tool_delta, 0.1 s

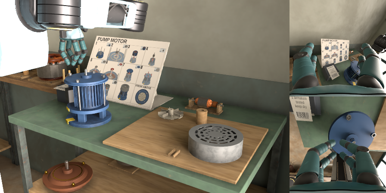R -269 244 1156, 1 100 1, 87 0 -49, 8, tips 19 -12 131, 19 12 131, -19 12 131, -19 -12 131. L -516 68 1336, 93 7 35, 35 -32 -88, 112, tips 19 66 131, 19 -66 131, -19 -66 131, -19 66 131. Base. Camera 472, 0 32 95, 100 1 0

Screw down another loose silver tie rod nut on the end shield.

R484499499500499433501t499500500i500500500m500500500r500500500 L500500500500500500500 B500500500
